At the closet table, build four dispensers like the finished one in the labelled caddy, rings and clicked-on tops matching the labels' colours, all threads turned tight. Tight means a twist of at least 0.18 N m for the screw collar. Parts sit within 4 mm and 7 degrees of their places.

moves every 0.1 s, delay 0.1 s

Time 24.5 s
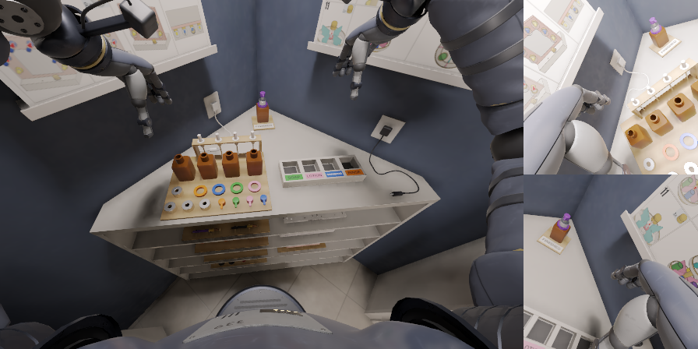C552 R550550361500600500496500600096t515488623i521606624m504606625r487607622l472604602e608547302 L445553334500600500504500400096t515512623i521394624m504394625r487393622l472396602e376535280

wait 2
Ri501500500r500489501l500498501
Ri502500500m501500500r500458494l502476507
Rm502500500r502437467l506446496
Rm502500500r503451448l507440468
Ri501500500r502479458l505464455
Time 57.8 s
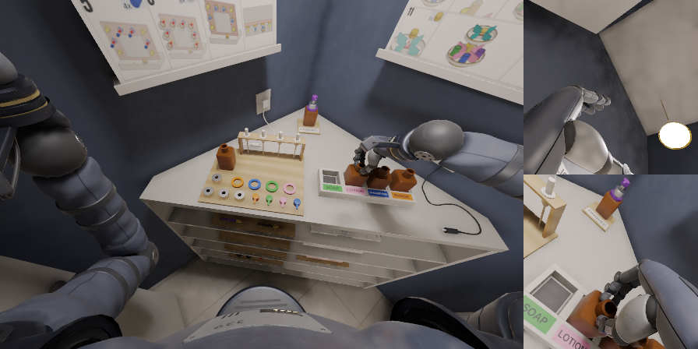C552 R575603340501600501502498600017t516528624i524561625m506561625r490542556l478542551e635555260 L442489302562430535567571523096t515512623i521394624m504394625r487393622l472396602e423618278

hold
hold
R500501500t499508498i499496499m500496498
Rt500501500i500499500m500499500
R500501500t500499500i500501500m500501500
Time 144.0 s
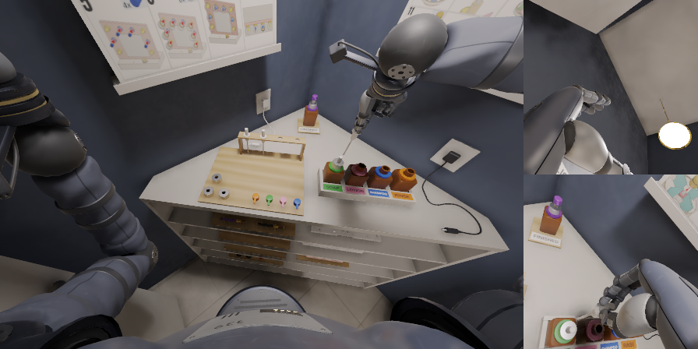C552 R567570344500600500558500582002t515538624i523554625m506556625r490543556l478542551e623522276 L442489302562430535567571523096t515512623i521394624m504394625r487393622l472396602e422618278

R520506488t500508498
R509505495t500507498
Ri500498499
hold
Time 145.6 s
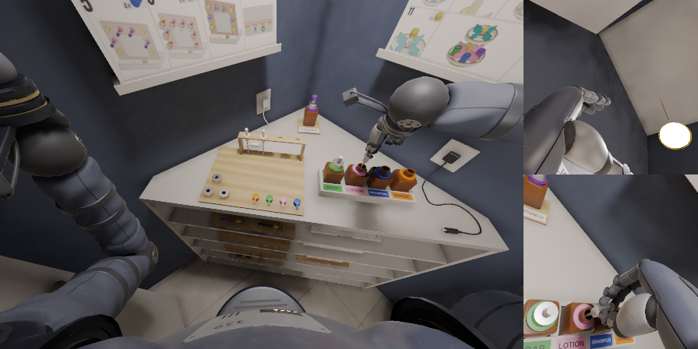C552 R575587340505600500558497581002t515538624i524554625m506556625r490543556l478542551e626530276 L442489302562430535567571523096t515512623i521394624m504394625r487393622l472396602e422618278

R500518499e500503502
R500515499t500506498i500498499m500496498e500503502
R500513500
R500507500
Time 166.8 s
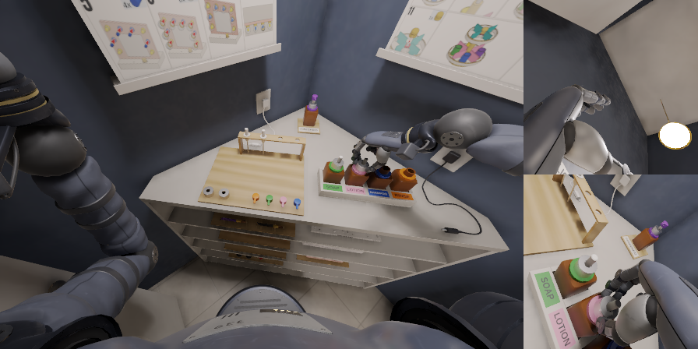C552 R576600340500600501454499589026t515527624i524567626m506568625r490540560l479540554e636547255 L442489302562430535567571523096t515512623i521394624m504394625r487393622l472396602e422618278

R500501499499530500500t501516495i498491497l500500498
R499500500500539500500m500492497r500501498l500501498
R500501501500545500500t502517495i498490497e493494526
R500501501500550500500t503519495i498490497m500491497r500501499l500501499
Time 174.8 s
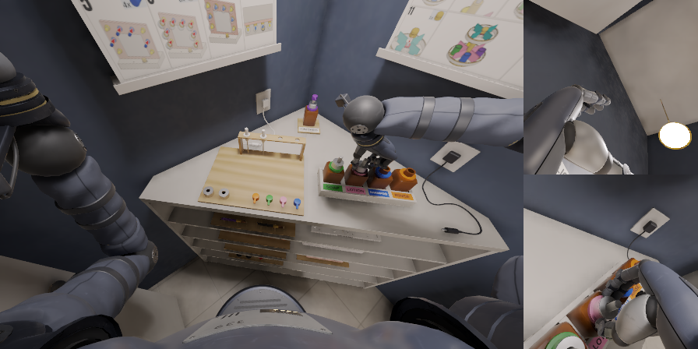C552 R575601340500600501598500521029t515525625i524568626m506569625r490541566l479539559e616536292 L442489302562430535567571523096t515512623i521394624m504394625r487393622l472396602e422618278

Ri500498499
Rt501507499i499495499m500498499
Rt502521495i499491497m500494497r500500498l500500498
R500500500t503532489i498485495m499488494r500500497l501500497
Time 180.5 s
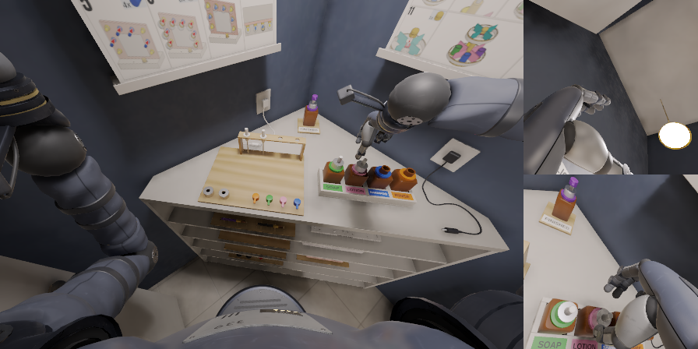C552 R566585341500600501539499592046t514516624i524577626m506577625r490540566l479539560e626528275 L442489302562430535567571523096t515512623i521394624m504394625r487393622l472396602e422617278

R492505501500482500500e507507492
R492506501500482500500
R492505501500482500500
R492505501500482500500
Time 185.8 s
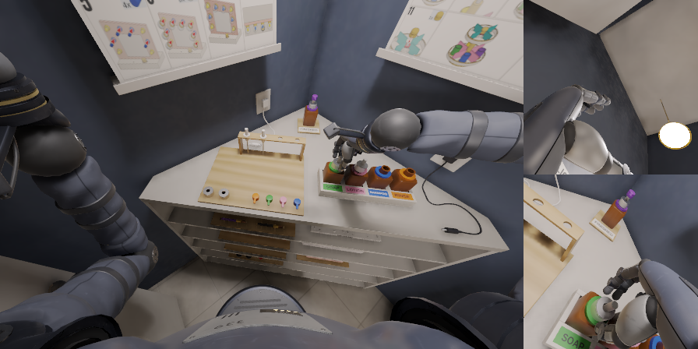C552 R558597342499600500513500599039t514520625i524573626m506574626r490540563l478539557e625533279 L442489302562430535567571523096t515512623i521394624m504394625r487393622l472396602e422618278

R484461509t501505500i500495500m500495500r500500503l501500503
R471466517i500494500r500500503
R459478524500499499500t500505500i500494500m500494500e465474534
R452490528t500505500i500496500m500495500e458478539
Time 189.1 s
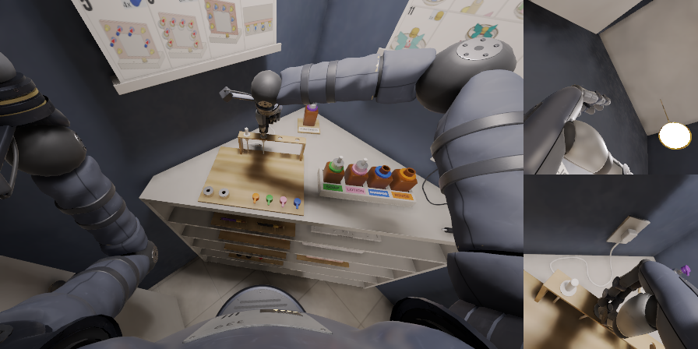C552 R501597376500600500509500600001t515537624i524553625m506554625r490540560l479539554e570529317 L442489302562430535567571523096t515512623i521394624m504394625r487393622l472396602e422617278

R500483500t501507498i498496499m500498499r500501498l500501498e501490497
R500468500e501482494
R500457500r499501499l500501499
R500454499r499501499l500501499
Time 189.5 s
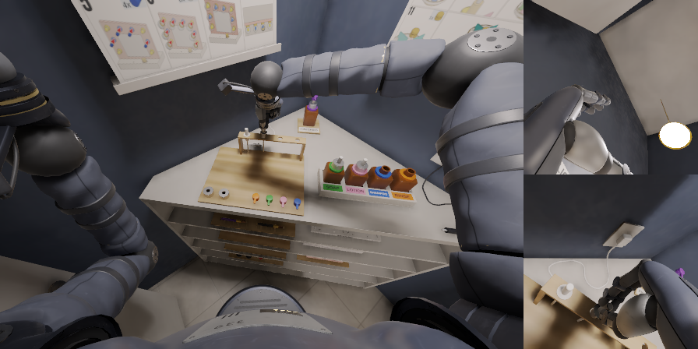C552 R501588376500600500509500600002t515537624i524553626m506555625r491541558l479540552e571522315 L442489302562430535567571523096t515512623i521394624m504394625r487393622l472396602e422618278

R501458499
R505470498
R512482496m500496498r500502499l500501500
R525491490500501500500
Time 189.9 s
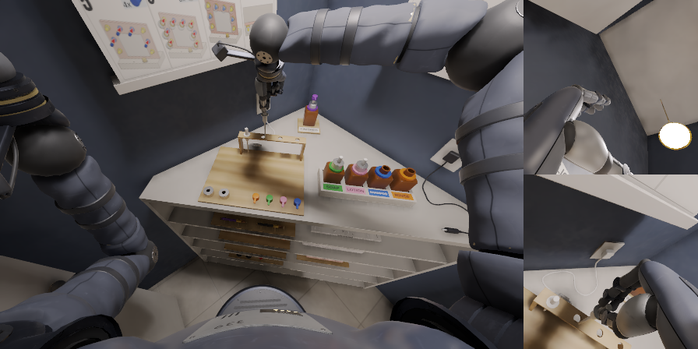C552 R503572375500600500509500600002t516537624i523553626m506555625r490542557l478541551e573517312 L442489302562430535567571523096t515512623i521394624m504394625r487393622l472396602e422617278

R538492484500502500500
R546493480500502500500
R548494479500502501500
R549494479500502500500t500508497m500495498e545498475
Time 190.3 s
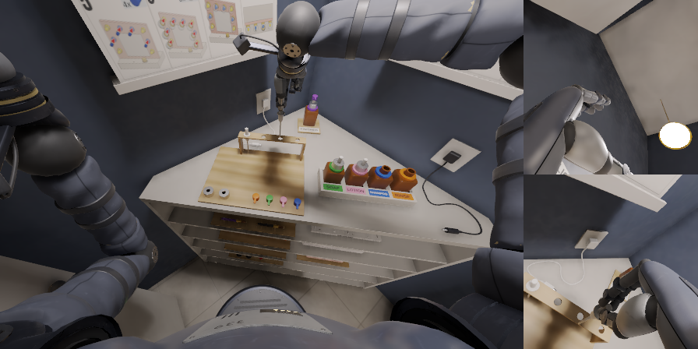C552 R519569368500600500512500599002t516537624i523553626m506555625r490543556l478542551e591515304 L442489302562430535567571523096t515512623i521394624m504394625r487393622l472396602e422617278

R549494480499502500500t500510497i499495498e542499472
R548494479499502500500
R548495479
R549494479500502499500t500508497i499496498
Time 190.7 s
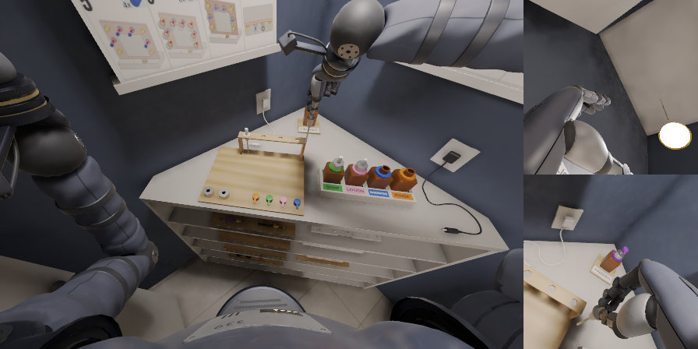C552 R540567359499600500514500599001t516538624i524552625m506555625r490543556l478542551e609517291 L442489302562430535567571523096t515512623i521394624m504394625r487393622l472396602e422617278

R549494479t500507498r500500499l500500499
R548494479499502499500
R548495480499502500500t499506498i499497499m500496498
R548496480499502500500t500507498l501500500e528520462
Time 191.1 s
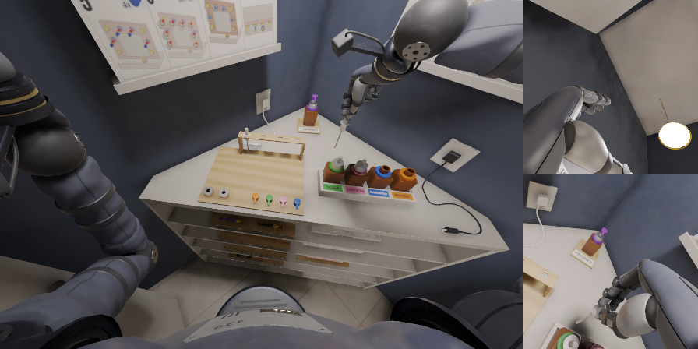C552 R561564350500600500517500599001t516537624i524552625m506555625r490543556l478542551e624525276 L442489302562430535567571523096t515512623i521394624m504394625r487393622l472396602e422617278

R548498480500502500500e525522461
R546501480500502499500
R543504481499502499500r500500501l500500501
R537509484
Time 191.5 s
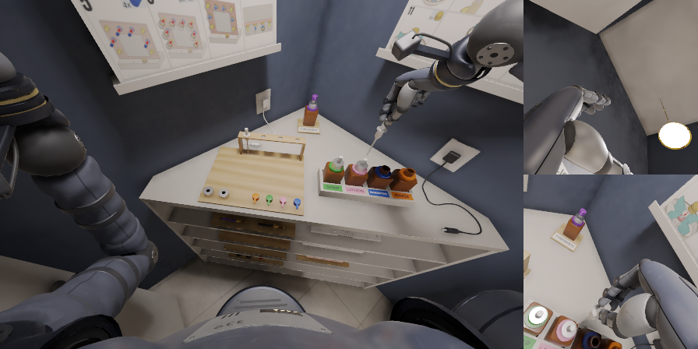C552 R581564342500600500520500598002t516537624i524553625m507555625r490543556l478542551e633536260 L442489302562430535567571523096t515512623i521394624m504394625r487393622l472396602e422618278

R530514488500501500500
R519517492
R509516496
R503509499
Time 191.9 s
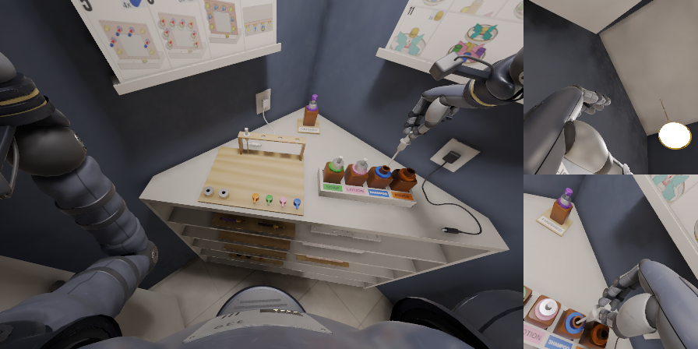C552 R592570337499600500521500598002t516537624i524553625m507555625r490543557l478542551e636544252 L442489302562430535567571523096t515512623i521394624m504394625r487393622l472396602e422618278

R500503500
hold
hold
R500501499503501499500
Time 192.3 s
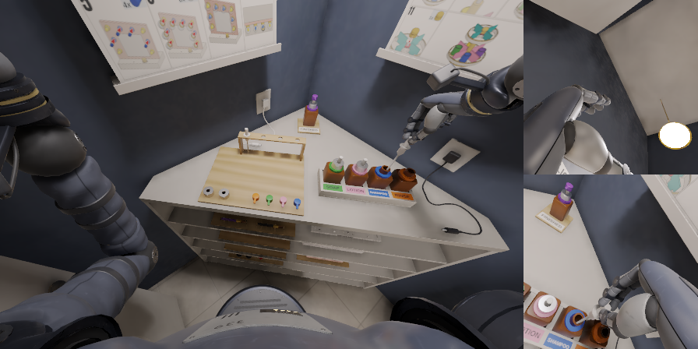C552 R592572337500600500521500598002t516537624i524553625m507555625r490543557l478542551e637545252 L442489302562430535567571523096t515512623i521394624m504394625r487393622l472396602e422618278

R500503499505500498500
R500506498506500498500
R500508499506500499500
R500513499
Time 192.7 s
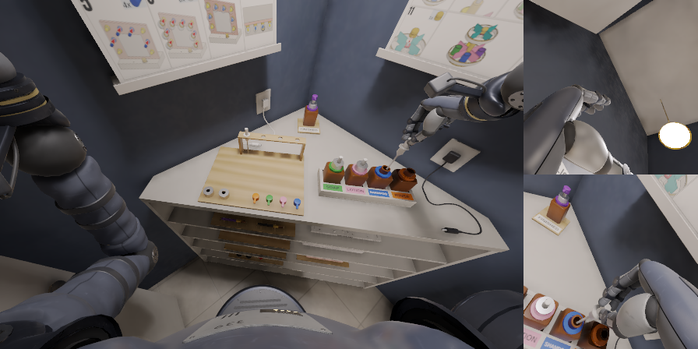C552 R592574337502600507522493597002t516537624i524553625m507555625r490543557l478542551e637548249 L442489302562430535567571523096t515512623i521394624m504394625r487393622l472396602e422618278

R500517500
R500521500
R500524500
R500523500
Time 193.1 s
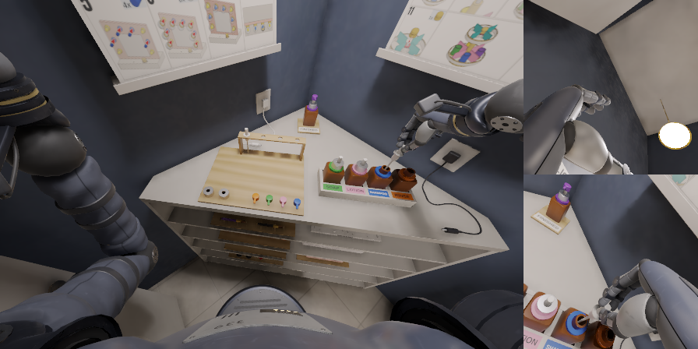C552 R592581337502600509521491597002t516537624i524553625m507555625r490543557l478542551e638550246 L442489302562430535567571523096t515512623i521394624m504394625r487393622l472396602e422618278

R500520499
R500519499
R500519500
R500517500
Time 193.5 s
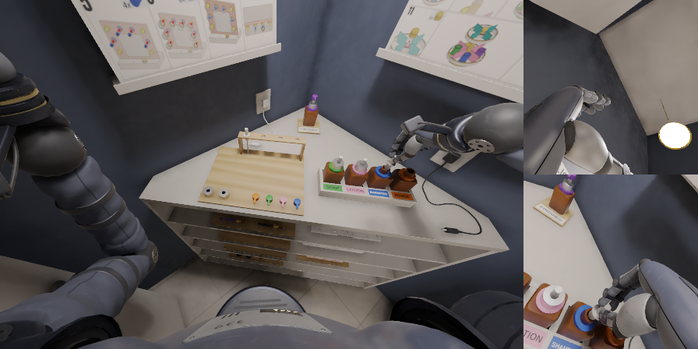C552 R593590337502600509521491597002t516537624i524553625m507555625r490543557l478542551e638552245 L442489302562430535567571523096t515512623i521394624m504394625r487393622l472396602e422618278

R500515500
R500509500
hold
Rt499508497m499495498r500500499
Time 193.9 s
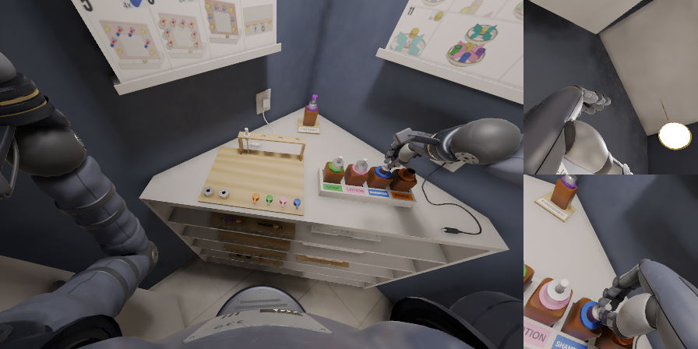C552 R593595337502600510521490597001t516537624i524553625m507555625r490543557l478542551e638552245 L442489302562430535567571523096t515512623i521394624m504394625r487393622l472396602e423618279

Rt500509497m499494498
Rt500507498m500495498
R500503500t500502500i500499500m500499500
R500502500t500499500i500501500m501501500r500500501
Rt500498500i500502500m500502500
Rt500497500i500504500m500504500
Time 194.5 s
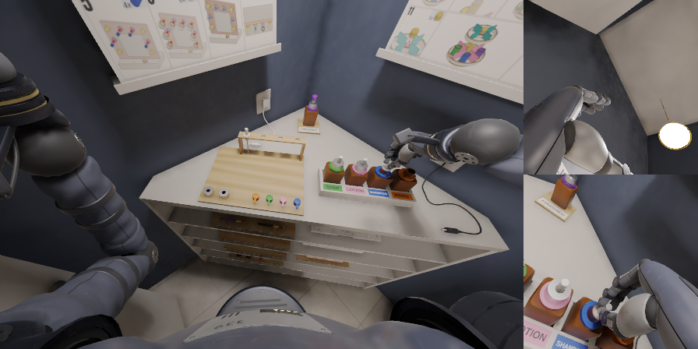C552 R592595337502600509521491597004t515536624i524554625m506556625r490543557l478542551e638552245 L442489302562430535567571523096t515512623i521394624m504394625r487393622l472396602e422618278

Rt500496500i500504500m500504500
Rt500492500i500511500m500508500r500498503l501498503
Rt500495500i500509500r500498504l500499503
Rr500497504l500499504
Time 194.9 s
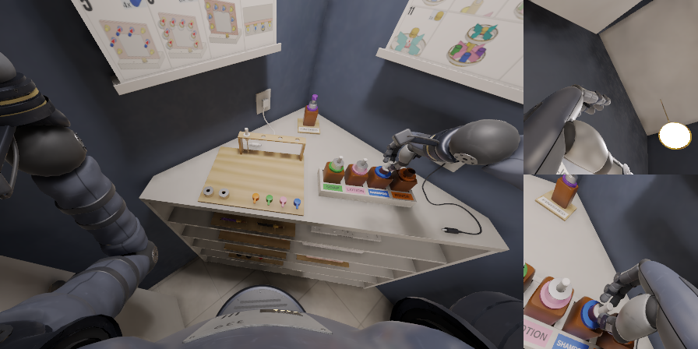C552 R592595337502600509521491597020t515529624i524564625m506564625r490541560l478540554e638552245 L442489302562430535567571523096t515512623i521394624m504394625r487393622l472396602e422617278

Rt500499500r500498503l500500503
R500495500r500499503l500500503
R500487500
R495477499r500500502
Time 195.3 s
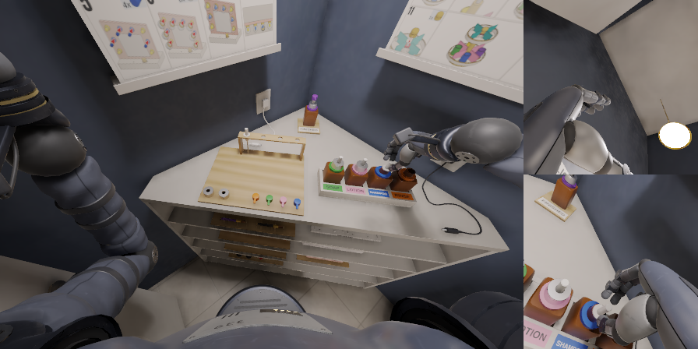C552 R592593337502600509521491597022t515528624i524565625m506565625r490539563l478540557e638552245 L442489302562430535567571523096t515512623i521394624m504394625r487393622l472396602e422618278

R486470499500498500500r500501503l501499502
R472472498499496500500
R456482497499495499500e494474530
R447494497499494499500t500491500i500509500m500509500e490468537
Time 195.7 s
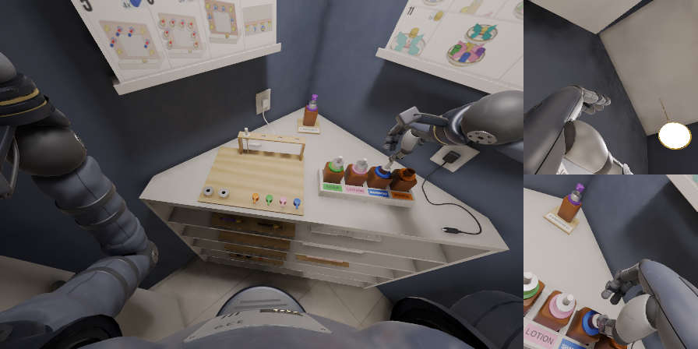C552 R581582336502600508517491598022t515528624i524565625m506565625r490540566l479539559e636545254 L442489302562430535567571523096t515512623i521394624m504394625r487393622l472396602e422618278

R444502497498493500500t500489500i500511500m500511500e486468540
R444509496498493501500e481471543
R445512496499493501500e477473544
R445514496499493500500
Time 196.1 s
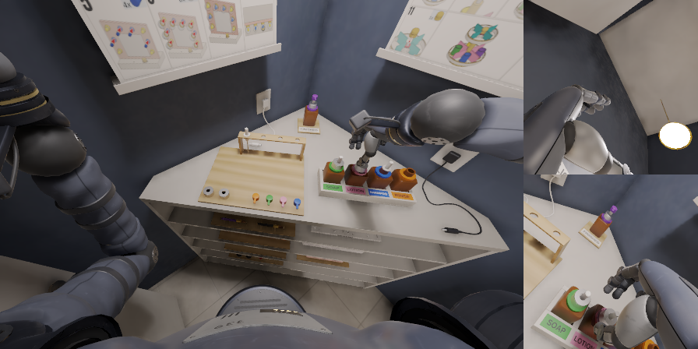C552 R557585334501600507507493600043t515518624i524576625m506576625r490540566l479539559e629532272 L442489302562430535567571523096t515512623i521394624m504394625r487393622l472396602e422618278

R445516496499493500500
R446516497499494501500
R446517497499494501500
R446517497499493500500e453492544
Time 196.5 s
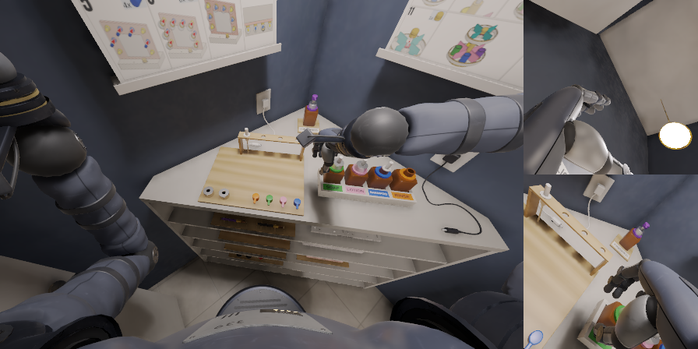C552 R534592333501600505497495600044t515517624i524576625m506576625r490540566l479539559e612526293 L442489302562430535567571523096t515512623i521394624m504394625r487393622l472396602e422618278

R447517496499493500500e451495540
R447516496499494501500e450499535
R446517496499494501500
R446517496499493500500
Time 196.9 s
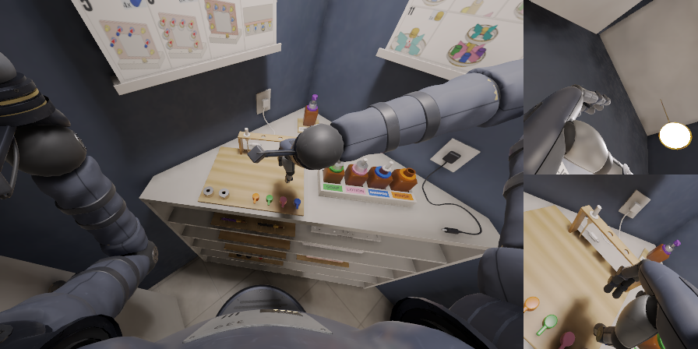C552 R511599331500600503488497599044t515517624i524576625m506576625r490540566l479539559e590525309 L442489302562430535567571523096t515512623i521394624m504394625r487393622l472396602e422617278

R447517496499493500500
R447517497499493501500
R447517497499494501500
R448517496499494500500
